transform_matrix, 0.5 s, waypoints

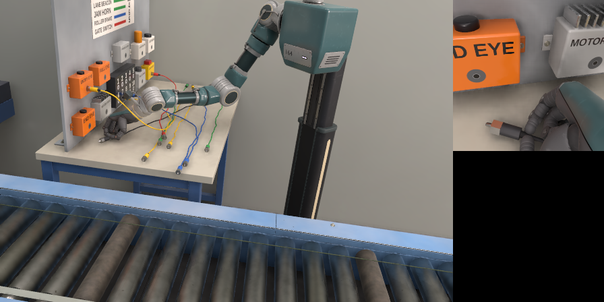R 657 -322 851, 51 17 -84, 30 -96 -1, 0, tips 18 36 106, 19 53 107, 7 44 67, -9 40 59, -21 40 54. Base. Camera 1139 989 1486, -56 -71 -43, -81 58 9
matrix: 0.806 0.296 0.513 0.657 0.245 -0.955 0.166 -0.322 0.539 -0.008 -0.842 0.851; gripper: 0.000; thumb: 0.018 0.036 0.106; index: 0.019 0.053 0.107; middle: 0.007 0.044 0.067; ring: -0.009 0.040 0.059; little: -0.021 0.040 0.054
base: 0.000 0.000 0.000

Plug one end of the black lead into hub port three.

matrix: 0.829 0.404 0.387 0.633 0.362 -0.915 0.179 -0.307 0.426 -0.008 -0.905 0.853; thumb: 0.019 0.040 0.104; index: 0.020 0.048 0.105; middle: 0.007 0.045 0.063; ring: -0.010 0.041 0.057; little: -0.021 0.042 0.051
